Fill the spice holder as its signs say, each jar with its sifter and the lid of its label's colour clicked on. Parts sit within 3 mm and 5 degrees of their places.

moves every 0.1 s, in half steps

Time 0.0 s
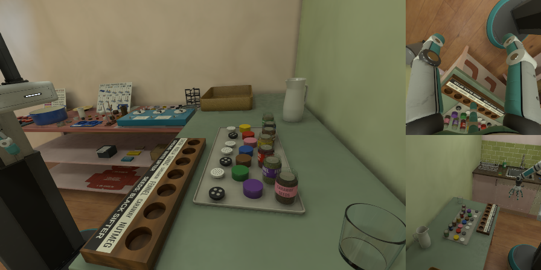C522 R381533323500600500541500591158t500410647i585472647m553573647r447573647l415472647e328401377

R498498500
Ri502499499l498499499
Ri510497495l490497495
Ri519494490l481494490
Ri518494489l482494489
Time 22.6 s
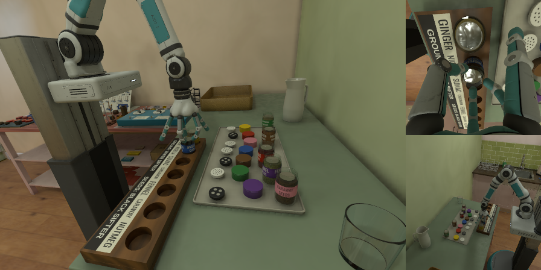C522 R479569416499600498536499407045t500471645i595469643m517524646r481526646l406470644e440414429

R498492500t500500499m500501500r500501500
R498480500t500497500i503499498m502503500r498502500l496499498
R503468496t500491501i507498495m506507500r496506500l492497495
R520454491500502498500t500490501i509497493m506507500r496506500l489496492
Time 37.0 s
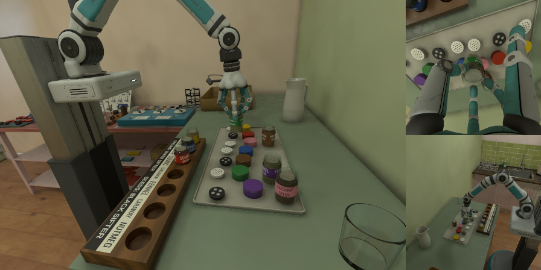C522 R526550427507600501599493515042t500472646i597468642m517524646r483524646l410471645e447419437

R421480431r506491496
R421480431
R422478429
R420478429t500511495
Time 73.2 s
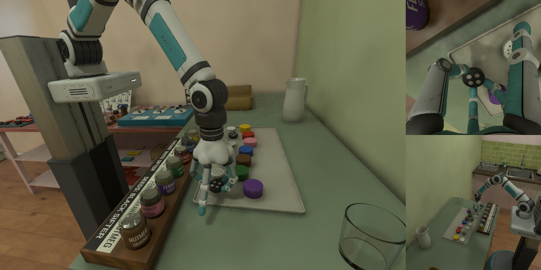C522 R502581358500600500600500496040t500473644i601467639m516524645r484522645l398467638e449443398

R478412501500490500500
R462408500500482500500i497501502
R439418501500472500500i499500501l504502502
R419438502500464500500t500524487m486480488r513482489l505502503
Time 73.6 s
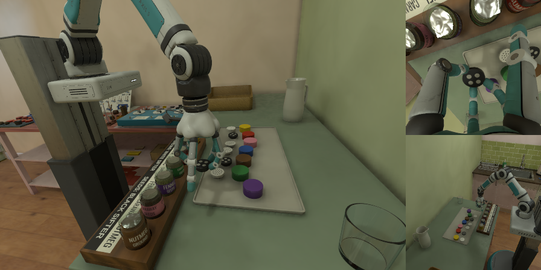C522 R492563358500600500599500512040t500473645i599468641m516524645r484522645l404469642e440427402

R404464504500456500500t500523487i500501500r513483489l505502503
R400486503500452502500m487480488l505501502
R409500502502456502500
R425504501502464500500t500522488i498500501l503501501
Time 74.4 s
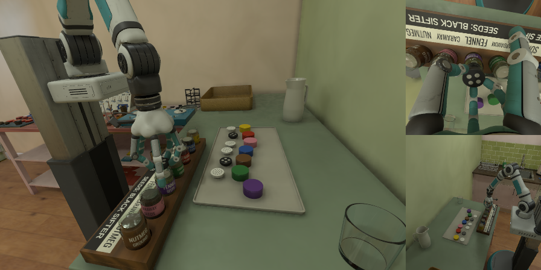C522 R466561359500600500586500552040t500472645i595469642m517523645r484522645l410471645e426416402

hold
Ri498501501m487481489
hold
Ri497501501
hold
Ri497501501
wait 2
R498508500
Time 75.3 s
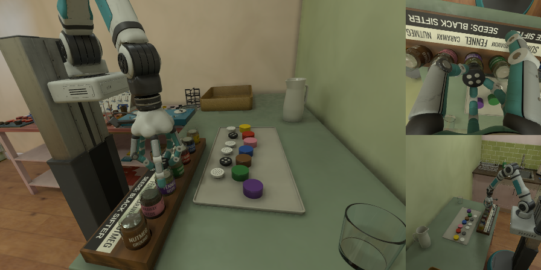C522 R467561359500600500586500552040t500472645i590471645m517523646r484522645l410471645e426416402

R500516500
R500516500
R498514502
R498512502498500498500
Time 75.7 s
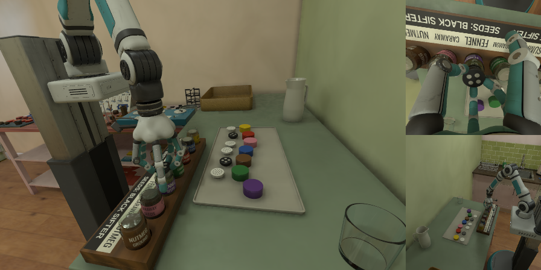C522 R467565358500600501586500552040t500472645i590471645m517523646r484522645l410471645e428418401

R498508500
R498504500
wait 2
R498500502t500512495m493490495r507491495
Rt500501500m499500500r500499500
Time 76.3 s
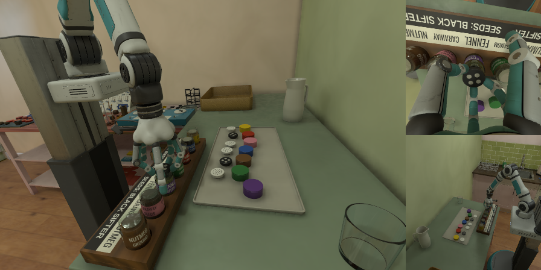C522 R467566358501600500586500552040t500472645i590471645m517523646r484523645l410471645e428419400

Rt500499500m500501500r500501500
R498500502
R498496502m501500500r500501500
R498492502t500500499m501501500r499501500
R500482502t500495500i501499499m503504500r497504500l499500499
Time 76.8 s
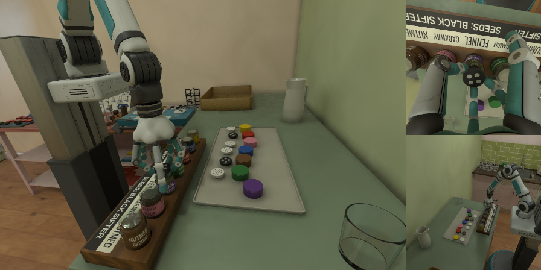C522 R467565358500600500586500552045t500470645i590471645m519525646r483525646l410471645e428418401

R505474507t500489500i511496494m506509500r493508500l489496494
R514476512t500488502i513496492r493509501l487496492
R526486518t500493501i516495490l484495489
R533494521t500497501i513496491m502503501l487496490
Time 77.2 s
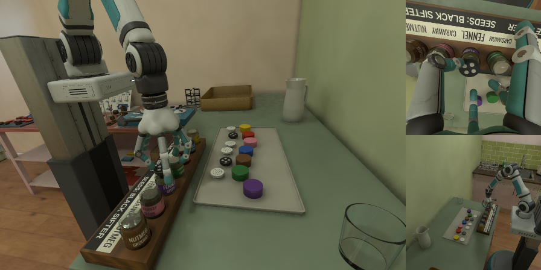C522 R471561361500600500586500552067t500458646i606466635m524534646r476534646l395466635e428416404

R533500523i509497493l490497493
R522504515r499501500l494498496
R511510510i502499498
R501520504
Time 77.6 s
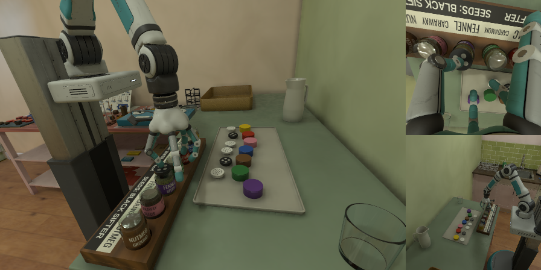C522 R476563364500600500586500552070t500457646i612464630m525535647r475535646l388464630e431418405

R498528502
R498536500i501500499
R500548502502498498500t500498502
R502546502t500496503
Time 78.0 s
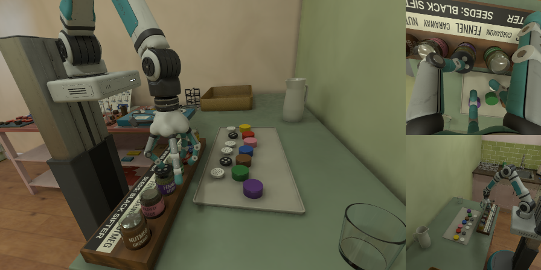C522 R475565364497600497586504552067t500461643i611464631m525535647r475535646l388464630e433420404

Rt500494505
R503542505t500493506i502499498
Rt500492507
R501538504t500492505m499498499r501499500
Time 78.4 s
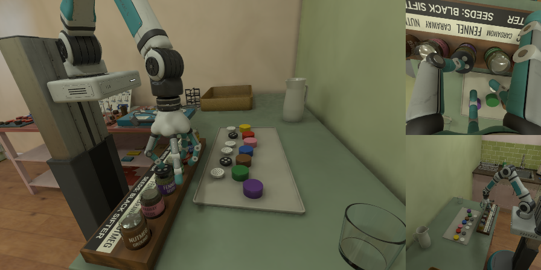C522 R475565364495600496586506551067t500461644i613463629m525535647r475535646l388464630e434420405

R501516504t500498504m499498500r501498500
R501494504t500497502i499500500m498497499r502497499
R500482502t500507500i497501502m494492498r506492498l503501502
R500476502505500493500t500516495i495502505m490486495r510487495l506502505
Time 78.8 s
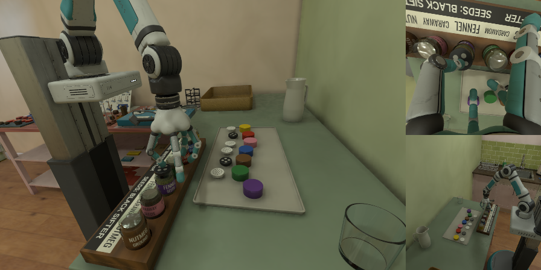C522 R476562364498600499585502552057t500463645i608465633m521529645r479529645l390464631e432418405

R505474507503506494500t500516495i495502505r509488496l506502505
R518478517501514496500t500493502i504499497m504506502r496506502l497499497
R540490528500530498500t500487505i506498494m508511504r492510504
R563502540500544500500i507498493
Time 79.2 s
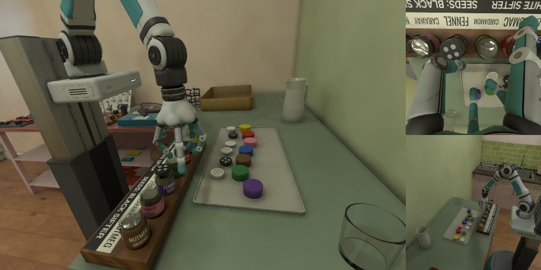C522 R482559368500600500593500537059t500462646i608465633m522530646r478530646l389464630e432417408

R579516551500554500500i506498494m503504501
R585528555500560500500i506498494
R577548552500556498500i504499496
R562568544500546498500i504499496
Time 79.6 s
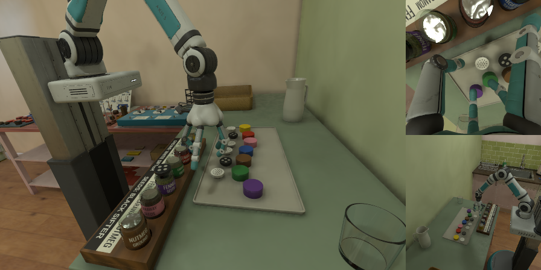C522 R500568379500600499600500496064t500460647i610465632m524532647r476532646l388464629e443424412

R540576528500530498500
R522570514500516498500
R505550505500508498500
R500532502
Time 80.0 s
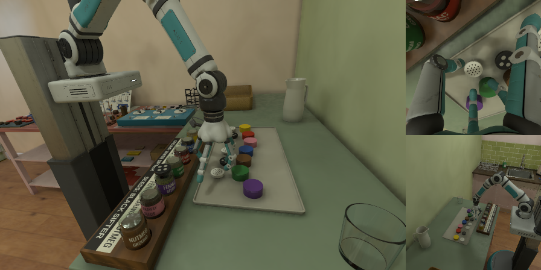C522 R505581382500600500599500484064t500460647i610465632m524532647r476532646l388464629e452435411

R498514500
hold
hold
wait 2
R498520500t500504500i503499497m498497500r502498500
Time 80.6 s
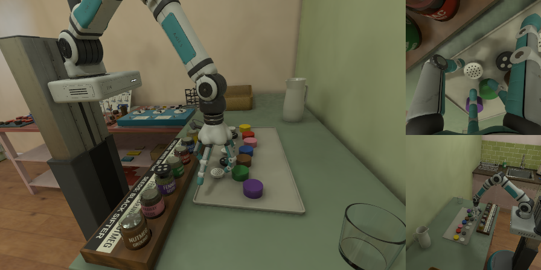C522 R505582382500600500599500485064t500460647i610465632m524532647r476532646l388464629e453436410

R498538500t500508500m496495500r504495500
R498536502t500510500m494492500r506492500
R500520500t500506500m496494500r506492500
Rt500505500m497496500r503496500
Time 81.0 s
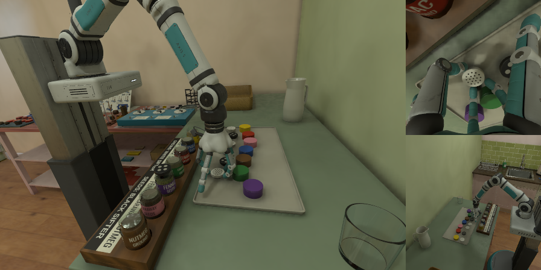C522 R505589382500600500599500485047t500469647i610465632m519526647r482525647l388464629e455441409

Rt500502500m499499500r500499500
Rt500509496i502499498m496494497r504495497l501500501
Rt500516492i499500501m492488494r508489494l503501503
Rt500517492i495501504m491487493r509488493l506502505
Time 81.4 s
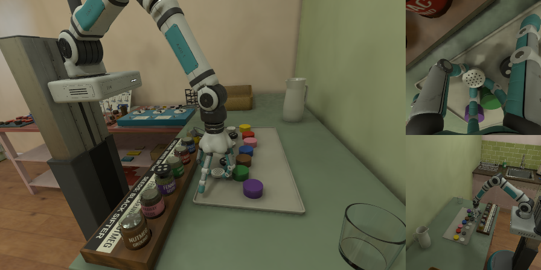C522 R505589382500600500599500485042t500472646i609465633m517524646r483524646l389464630e455441409

Ri494502505r509488494l506502505
R498486500t500516492i494502505m490486493r509487494l506502505
R496468499t500517492i495502504l506502505
R494446499500498500500l506502504
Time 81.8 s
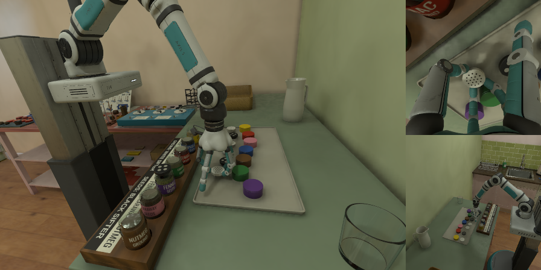C522 R505586382500600500599500485041t500473646i602467638m517524646r483523646l396466636e454439410

R490428500502494500500t500516492m491487493r509488493l506502504
R480414499502488500500i498500501l507502504
R466408495500482500500r509489494l507502504
R445418492500470500500t500516493l507502504
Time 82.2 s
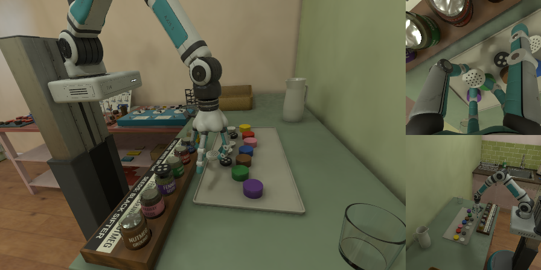C522 R501569382500600500600500493041t500473646i599468640m517524646r483523646l404469641e445426413

R425436489500458500500i498501501l505502503
R411464488500448502500i497501502l505502503
R405486487500444502500
R413498487500448500500t500515493i497501502m491488494
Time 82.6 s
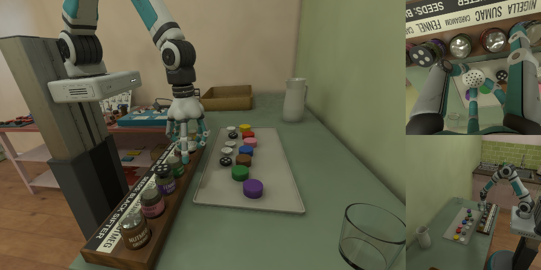C522 R483560380500600500596500529041t500473646i597468642m517524646r483523646l410471645e433415413

R427502489500456500500
R448506494500470502500i499500500m491489494r508490495
R470506497500484502500
R486502498t500514493i499500500
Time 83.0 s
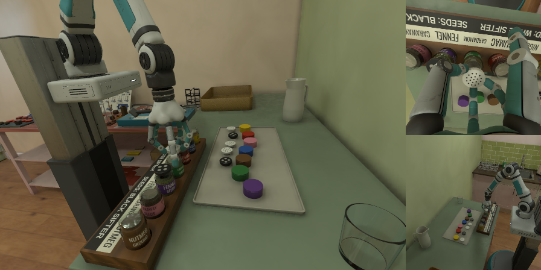C522 R471561378500600500586500551041t500473646i595469643m517524646r483523646l411471645e429412412

R496500499500498500500i497501501
hold
R498498502i496502502
hold
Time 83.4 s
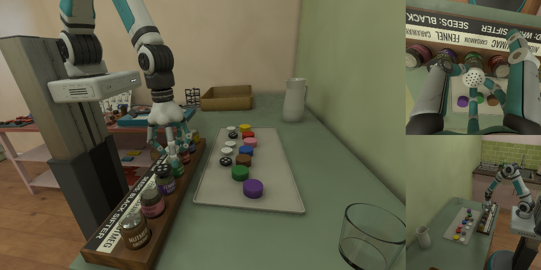C522 R471561378500600500585500552041t500473646i591470644m517524646r483523646l411471645e429412412

hold
hold
R496508499
R496516499
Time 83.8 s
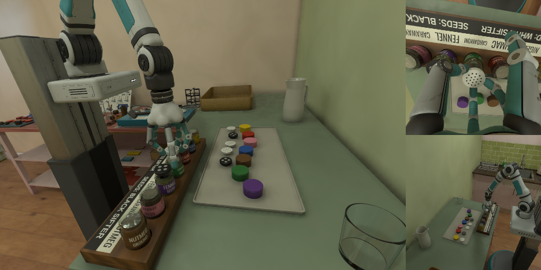C522 R471563378500600500585500552041t500473646i590471645m517524646r483523646l411471645e429413411

R496518499
R496516499
R498512500
R498508500
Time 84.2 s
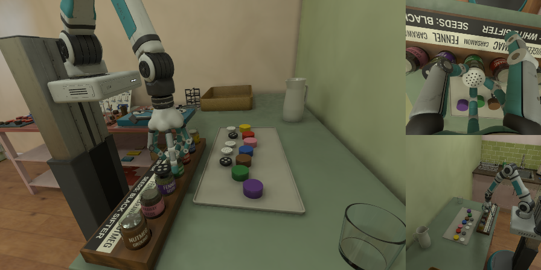C522 R471566378500600500586500552041t500473646i590471645m517524646r483523646l411471645e431415410

R498504502
hold
Rt500515493m491488494r509489494
hold
Rt500512495m493490496r507492496
Rt500504499m498497499r503497499
R498500502t500499500m500501500r500501500
hold
Rm500501500r500501500
R496498499t500499500m501501500r499501500
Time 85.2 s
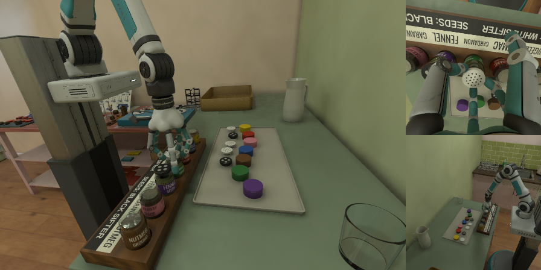C522 R471566378500600500586500552045t500471646i590471645m518526646r482525646l411471645e431415410

R498492502t500497500m502502500r498502500
R501482504t500492500i508497496m505506500r496506500l492497496
R507472505t500489500i513496492m506508500r494508500l485495492
R517476511t500490500i513496492m505507500r495508500l482494488
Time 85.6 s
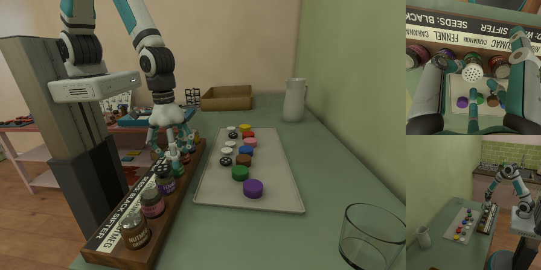C522 R472562378500600500586500552062t500461646i599468640m523532646r477531646l400468640e430413411

R526486518i513496491l486495490
R531494521i511496492
R533498521i508497493m501501500r499501500l495498495
R524504516l497499497
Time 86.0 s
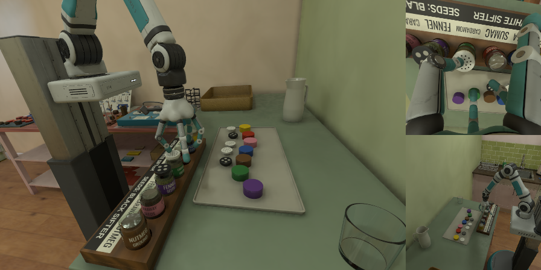C522 R479561383500600500585500552070t500457646i610464632m525535646r475535646l391464633e432413414

R511510508i503499497
R502520502
R498526500l496499496
R498536500
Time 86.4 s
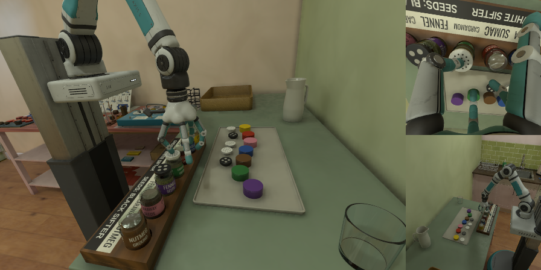C522 R480564383499600499586502552069t500458644i611464631m525535646r475535646l390464632e434415414

R500546502t500499502
R502544502
Rt500496505
R503540505t500495506
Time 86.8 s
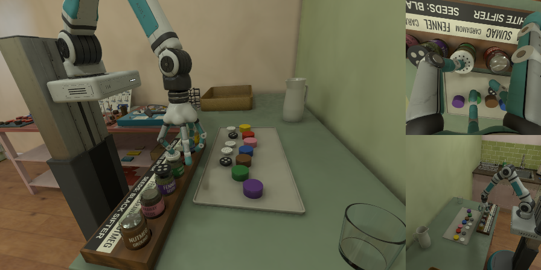C522 R479565383496600496586506551068t500460643i611464631m525535646r475535646l390464632e436417414

Rt500494506
R501536504m499499500r500499500l497499497
R501516504t500498503m499498500r501498500
R501494504t500496503m501500500r500500501
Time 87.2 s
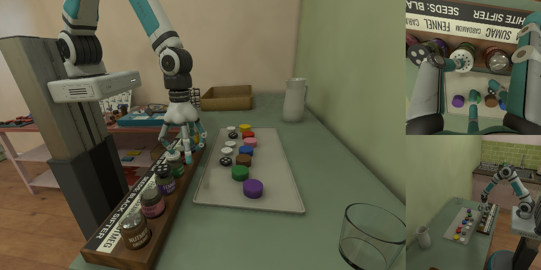C522 R480564383496600497586505551067t500459645i611464631m524534646r475534646l390464631e436416414

R499484504t500503500i500500499m497495499r503495499l499500499
R498476502505498493500t500512497i498501502m493490497r508490497l501501501
R501474504503492494500t500518494i495502504m489486495r511486494l505502504
R513476508503484496500t500497502i504499496m502503501r498503501l496499496
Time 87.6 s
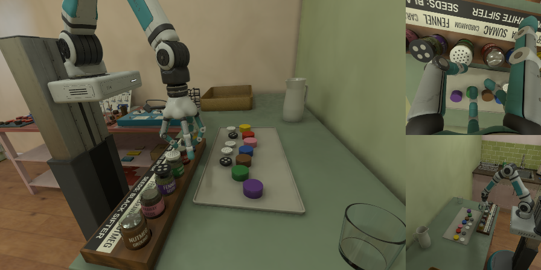C522 R481560384500600500583500555042t500472642i606466635m517524643r483523643l395466636e433413415

R530482517500470498500i504499497l493497493
R547488523500456500500i508497492
R556494529500442500500i504499496
R564496532500436500500i503499497l496499496
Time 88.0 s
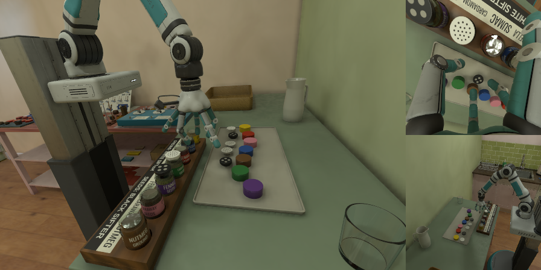C522 R492558389500600500559500581064t500460647i612464630m524532646r477532646l390464632e436414418

R566502534500434500500
R566508532500434498500
R564524532500434498500
R560542531500438500500
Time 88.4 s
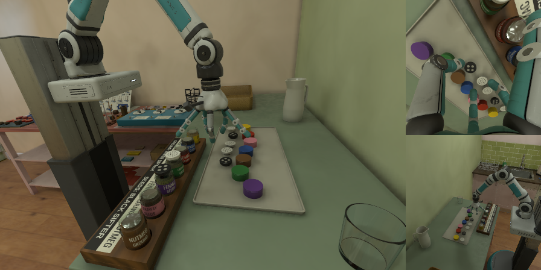C522 R505560395500600500519500598064t500460647i613463629m524533646r477532646l390464632e444420421

R549564526500450500500
R536576518500464498500
R521574509500478498500
R507562505500488498500
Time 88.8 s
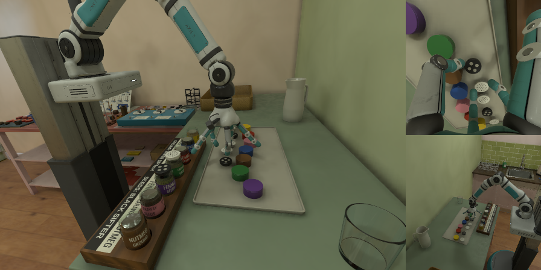C522 R514577400499600500488500599064t500460647i613463629m524533646r477532646l390464632e455432421

R502542500
R498526500
hold
R496502499
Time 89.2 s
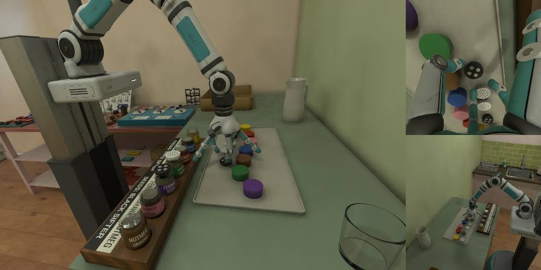C522 R514582400500600500487500599064t500460647i613463629m524533646r477532646l390464632e457437420

hold
hold
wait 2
R500520500t500502499m499499500r501499500l497499497
R500538500t500506499m497497500r503496500
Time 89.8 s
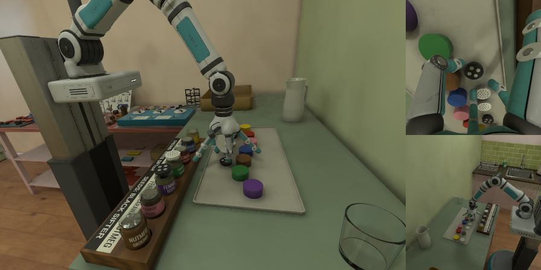C522 R514584400500600500488500599064t500461647i613463629m524532646r477532646l390464632e458438420

R498536500t500509500m495494500r505493500
R498520500t500510500m494492500r506492500
Rt500502500i499500501m499498500r501498500
R498500500t500511495i496501504m494491496r507491496l499500499
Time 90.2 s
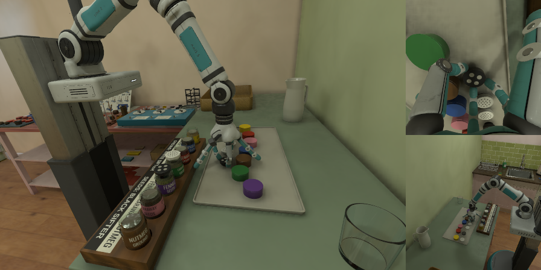C522 R514589400500600500488500599046t500470646i613463629m519526646r482525647l391465632e460442419

Rt500499500i499500500m499498500r501498500l497499497
Rt500501500m500499500r501499500
Rt500511495i499500501m494492496r506492496l498499498
R498496500t500523488i498501502m488484491r511485491l501500501
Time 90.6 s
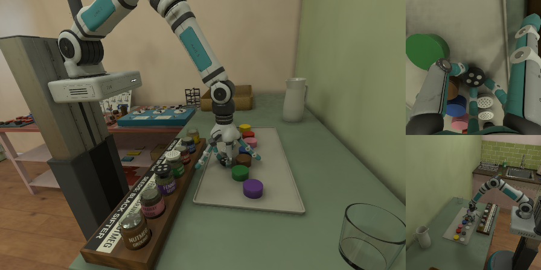C522 R514589400500600500488500599043t500472645i609465633m518525646r483523646l391465633e460442419

R496484499t500525486i496502504m486481489r513482489l504501504
R496468499t500523487i494502505r513482489l506502504
R496446499502502500500t500523487i493502505m486481489l506502504
R492426501502506500500l506502504
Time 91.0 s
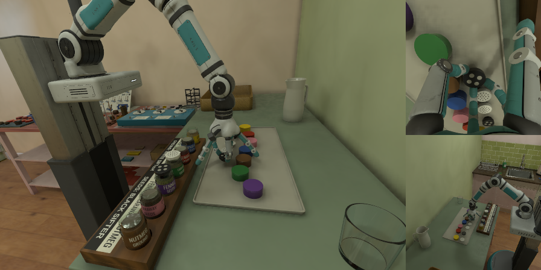C522 R514583400500600500488500599041t500473645i604467637m517525645r484523645l398467638e458437420

R485410506500514500500i496501503m487481489l506502504
R474402510500522500500t500522488i495502503l507502504
R457408518500538500500l507502504
R442424523500554502500i498501501r513483490l506502503
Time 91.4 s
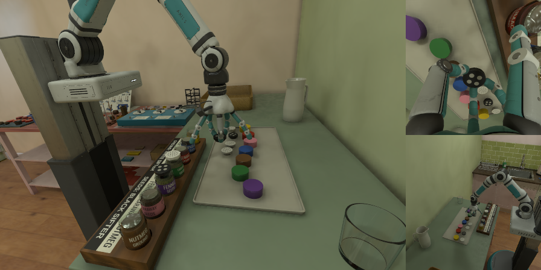C522 R508563402501600500506500600041t500473645i597469642m518524645r484523645l405469642e447422424

R429454530500564502500i497501502l505502503
R422482533502570500500i496501502l504501502
R420502534502574500500
R422510535500574502500
